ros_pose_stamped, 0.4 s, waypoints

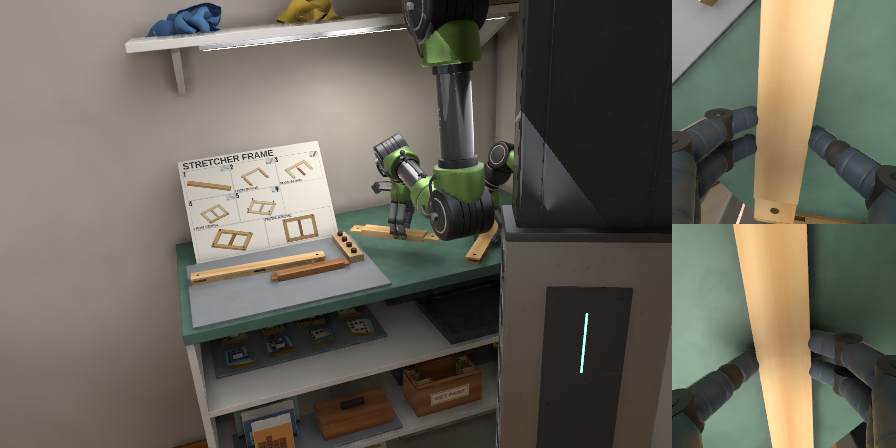R 464 130 20, -2 -7 -100, -27 -96 8, 32, tips 0 -25 145, 12 24 146, -12 24 146. L 381 345 73, -8 3 -100, 96 -25 -9, 32, tips 0 24 144, 12 -25 146, -12 -25 146. Base. Camera -980 188 662, 90 22 -38, 21 -97 -9
right_pose: {position: {x: 0.4643, y: 0.1297, z: 0.0198}, orientation: {x: 0.990, y: -0.135, z: -0.005, w: 0.037}}
right_gripper: {position: 0.0321}
right_thumb: {thumb_x: 0.0000, thumb_y: -0.0248, thumb_z: 0.1451}
right_index: {index_x: 0.0115, index_y: 0.0244, index_z: 0.1456}
right_middle: {middle_x: -0.0115, middle_y: 0.0244, middle_z: 0.1457}
left_pose: {position: {x: 0.3807, y: 0.3454, z: 0.0730}, orientation: {x: -0.791, y: -0.610, z: 0.025, w: 0.036}}
left_gripper: {position: 0.0321}
left_thumb: {thumb_x: 0.0000, thumb_y: 0.0241, thumb_z: 0.1440}
left_index: {index_x: 0.0115, index_y: -0.0250, index_z: 0.1461}
left_middle: {middle_x: -0.0115, middle_y: -0.0251, middle_z: 0.1458}
base: {forward: 0.0000, left: 0.0000, turn_left: 0.000}

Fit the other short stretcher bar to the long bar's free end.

right_pose: {position: {x: 0.4647, y: 0.1293, z: 0.0172}, orientation: {x: 0.990, y: -0.135, z: -0.005, w: 0.037}}
right_gripper: {position: 0.0175}
right_thumb: {thumb_x: 0.0000, thumb_y: -0.0055, thumb_z: 0.1394}
right_index: {index_x: 0.0115, index_y: 0.0060, index_z: 0.1392}
right_middle: {middle_x: -0.0115, middle_y: 0.0074, middle_z: 0.1398}
left_pose: {position: {x: 0.3872, y: 0.2824, z: 0.0303}, orientation: {x: -0.795, y: -0.606, z: 0.023, w: 0.031}}
left_gripper: {position: 0.0171}
left_thumb: {thumb_x: 0.0000, thumb_y: 0.0037, thumb_z: 0.1369}
left_index: {index_x: 0.0115, index_y: -0.0074, index_z: 0.1409}
left_middle: {middle_x: -0.0115, middle_y: -0.0075, middle_z: 0.1407}
base: {forward: -0.0001, left: 0.0001, turn_left: 0.000}
